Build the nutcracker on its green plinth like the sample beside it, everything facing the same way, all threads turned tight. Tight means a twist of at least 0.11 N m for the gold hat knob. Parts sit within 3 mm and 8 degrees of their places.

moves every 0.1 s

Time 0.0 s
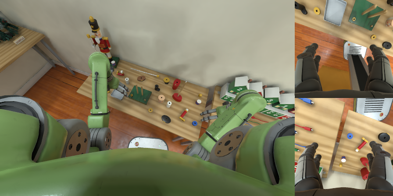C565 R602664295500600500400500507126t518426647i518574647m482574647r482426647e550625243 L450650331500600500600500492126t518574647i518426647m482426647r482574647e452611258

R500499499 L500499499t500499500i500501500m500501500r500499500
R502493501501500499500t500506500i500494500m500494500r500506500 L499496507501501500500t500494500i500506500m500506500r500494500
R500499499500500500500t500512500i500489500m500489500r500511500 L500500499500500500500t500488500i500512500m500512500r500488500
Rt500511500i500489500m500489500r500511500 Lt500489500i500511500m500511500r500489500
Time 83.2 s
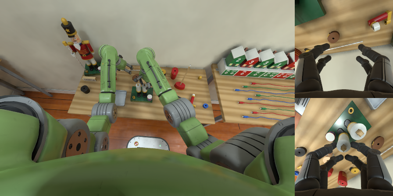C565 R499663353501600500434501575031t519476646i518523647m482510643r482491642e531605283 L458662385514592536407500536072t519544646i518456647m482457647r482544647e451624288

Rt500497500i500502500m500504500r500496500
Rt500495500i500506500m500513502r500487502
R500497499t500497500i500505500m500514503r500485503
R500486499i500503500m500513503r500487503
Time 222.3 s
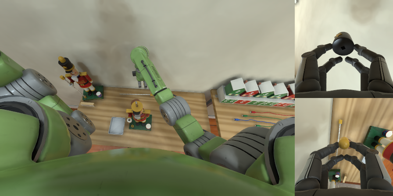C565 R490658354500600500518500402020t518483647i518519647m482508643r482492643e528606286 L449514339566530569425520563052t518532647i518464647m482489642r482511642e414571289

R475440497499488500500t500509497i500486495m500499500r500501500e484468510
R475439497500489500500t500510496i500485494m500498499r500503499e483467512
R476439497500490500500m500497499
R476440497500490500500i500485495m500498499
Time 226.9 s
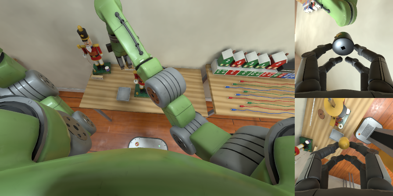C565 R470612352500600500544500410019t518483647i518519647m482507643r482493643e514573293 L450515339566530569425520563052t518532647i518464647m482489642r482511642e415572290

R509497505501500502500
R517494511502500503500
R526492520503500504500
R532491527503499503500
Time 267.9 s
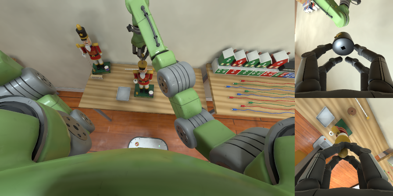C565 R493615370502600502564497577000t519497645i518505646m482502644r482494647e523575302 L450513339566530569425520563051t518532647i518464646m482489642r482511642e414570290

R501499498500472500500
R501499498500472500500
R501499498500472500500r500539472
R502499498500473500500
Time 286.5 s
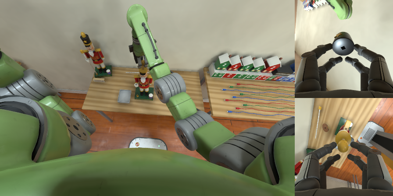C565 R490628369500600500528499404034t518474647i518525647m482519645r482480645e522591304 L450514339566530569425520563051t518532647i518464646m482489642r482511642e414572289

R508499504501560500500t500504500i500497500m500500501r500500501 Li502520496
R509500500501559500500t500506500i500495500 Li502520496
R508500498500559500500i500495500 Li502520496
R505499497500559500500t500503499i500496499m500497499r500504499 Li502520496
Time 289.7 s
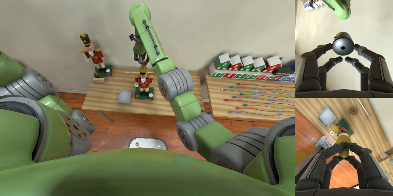C565 R493627370501600500569500573000t519498646i518505646m482503646r482496646e524583302 L450514339566530569425520563051t518532647i518464646m482489642r482511642e414571289

R501498498500440501500t499516491 Li502519496
R502498498500441500500t499515491e499502501 Li502519496
R501499498500441500500t499515492m500479488r500523487 Li502519496
R501499498500440500500e499500503 Li502519496
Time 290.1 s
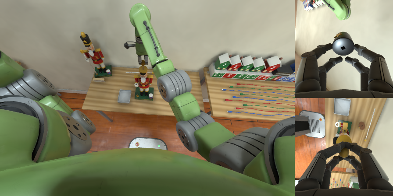C565 R493628370500600500479500598000t519498646i518505646m482503645r482496646e524586302 L450514339566530569425520563051t518532647i518464646m482489642r482511642e414571289

R501498498500440500500e500499502 Li502519496
R501499499500440500500e500499502 Li502519496
R501499499500440500500i500477487r500523486e500500502 Li502519496
R502498498500441500500e500499502 Li502519496
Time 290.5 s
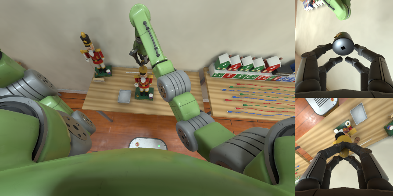C565 R493628370500600500412500547000t519498646i518505646m482503645r482496646e524586302 L450514339566530569425520563051t518532647i518464646m482489642r482511642e414572289

R502498498500441500500e500499502 Li502519496
R501499498500440500500e500499502 Li502519496
R501499498500440500500e500499502 Li502519496
R501498498500440500500e500499501 Li502519496
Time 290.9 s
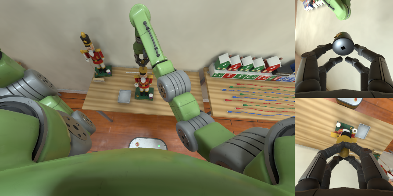C565 R493628370500600500406500465000t519498646i518505646m482503645r482496646e524586302 L450514339566530569425520563051t518532647i518464646m482489642r482511642e414572289

R501498498500440500500t499515491e500499502 Li502519496
R501499499500441500500e500499502 Li502519496
R501499499500441500500e500499502 Li502519496
R502498498500441500500e500500502 Li502519496
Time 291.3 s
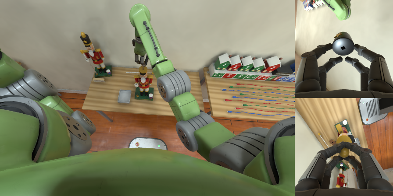C565 R493628370500600500465500406000t519498645i518506646m482503645r482496646e524586302 L450514339566530569425520563051t518532647i518464646m482489642r482511642e414572289

R502498498500440500500e500500501 Li502519496
R502499498500440500500e500500502 Li502519496
R501499498500444500500t499515492e500499501 Li502519496
R501499498500464500500 Li502519496
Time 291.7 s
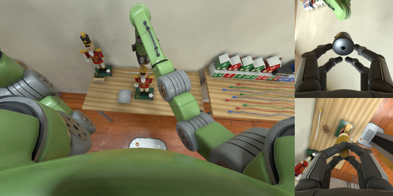C565 R493628370500600500547500412000t519499645i518506646m482503645r482496646e524586302 L450514339566530569425520563051t518532647i518464646m482489642r482511642e414572289

Li502519496
Rt499512494i500480489m500482490r500520489 Li502519496
R501499499500500501500t499509495i500483491m500486492r500517491 Li502519496
Li502519496
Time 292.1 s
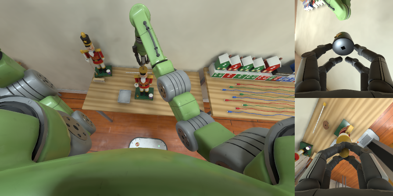C565 R493628370500600500557500418000t519499645i518506646m482503645r482496646e524586302 L450514339566530569425520563051t518532647i518464646m482489642r482511642e414572289

R502499498 Li502519496
Li502519496
Li502519496
Li502519496
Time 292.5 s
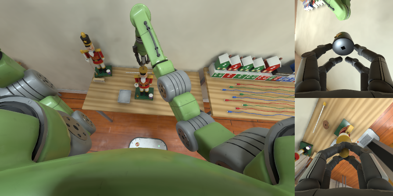C565 R493628370500600500557500418000t519499645i518505646m482503645r482496646e524586302 L450514339566530569425520563051t518532647i518464646m482489642r482511642e414572289

R501499498500496500500 Li502519496
R501498499500476500500 Li502519496
R501498499501458500500 Li502519496
R501499498501467500500t499511495i500482491m500484492r500518491 Li502519496
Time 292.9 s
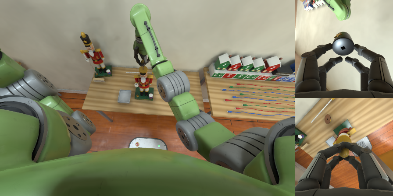C565 R493628370500600500579500439000t519499645i518505646m482503645r482496646e524588303 L450514339566530569425520563051t518532647i518464646m482489642r482511642e414572289

R501499498500486500500t499512494i500480489m500482490r500520489 Li502519496
Rt499511495i500482491m500484492r500518490 Li502519496
Rt499510495i500484492m500486493r500517491 Li502519496
Rt499509495 Li502519496
R502498498t499503497i500491494m500493496r500509494 Li502519496
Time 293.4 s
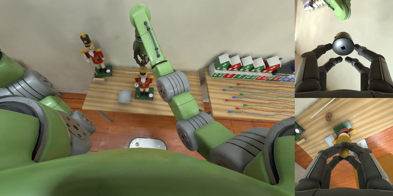C565 R493628370500600500586500450000t519499646i518506646m482503645r482496646e524588303 L450514339566530569425520563051t518532647i518464646m482489642r482511642e414572289

Rt499491500i500504499m500506500r500496499 Li502519496
Rt499483501i500513500m500516501r500486500 Li502519496
Rt499482502i500516502m500518502r500484501 Li502519496
Rt500487501i500513502m500515502r500485501 Li502519496
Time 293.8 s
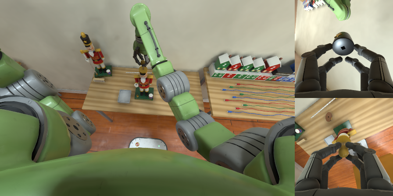C565 R493628370500600500586500449014t518484646i518515646m482514646r482486646e524588303 L450514339566530569425520563051t518532647i518464646m482489642r482511642e414572289

R501499498500504500500t500496501i500505501m500506501r500494501 Li502519496
R501500499500524500500m500501500r500499500 Li502519496
R501500499500546500500t500501500 Li502519496
R501500498500557500500 Li502519496
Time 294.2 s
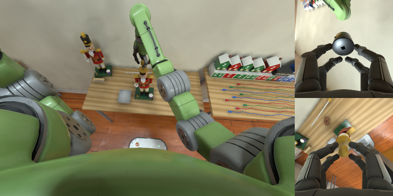C565 R493628370500600500565499424024t518480647i518520647m482520647r482480646e524586303 L450514339566530569425520563051t518532647i518464646m482489642r482511642e414572289

R501499498501559500500r500501500 Li502519496
R501499498501559500500 Li502519497
R501499498500559500500e500494500 Li502519497
R501499498500560500500e500498502 Li502519496
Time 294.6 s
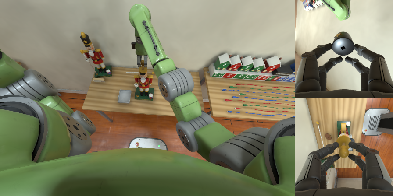C565 R493628370500600500486500401023t518480647i518520647m482520647r482481646e524582301 L450514339566530569425520563052t518531647i518464647m482489642r482511642e414572289

R501499499500559500500e500499503 Li502520496
R501499499500559500500e500498501 Li502520496
R501499499500559500500e500500502 Li502520496
R501499498500560500500e500500501 Li502520496
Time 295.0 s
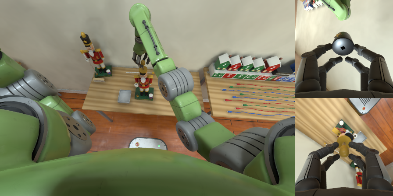C565 R493628370500600500416500446023t518480647i518520647m482520647r482481646e524582301 L450514339566530569425520563052t518531647i518464647m482489642r482511642e414572289

R501499498500560500500e500499501 Li502520496
R502499498500559500500e500499501 Li502520496
R502500499500559500500e500501501 Li502520496
R501500499500560500500e500501501 Li502520496
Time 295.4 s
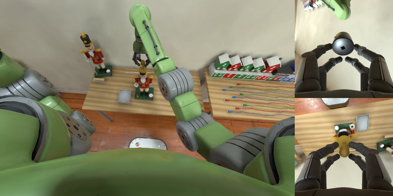C565 R493628370500600500404500528023t518480647i518520647m482520647r482481646e524582302 L450514339566530569425520563052t518531647i518464647m482489642r482511642e414572289

R501499499500560500500e500500501 Li502520496
R501499498500560500500e500499501 Li502520496
R501499498501559500500e500500501 Li502520496
R501499498501559500500e500500501 Li502520496
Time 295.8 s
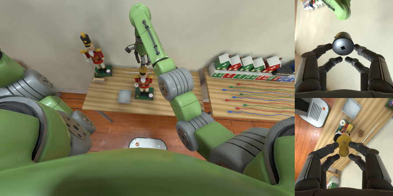C565 R493628370500600500459500591023t518480647i518520647m482520647r482481646e524582301 L450514339566530569425520563052t518531647i518464647m482489642r482511642e414572289

R501499498500559500500e500500501 Li502520496
R502499498500560500500e500500502 Li502520496
R502499499500559500500t500503500i500497500m500497500r500502500e500501502 Li502520496
R501499499500559500500t500505500i500494500m500495500r500505500e500500501 Li502520496
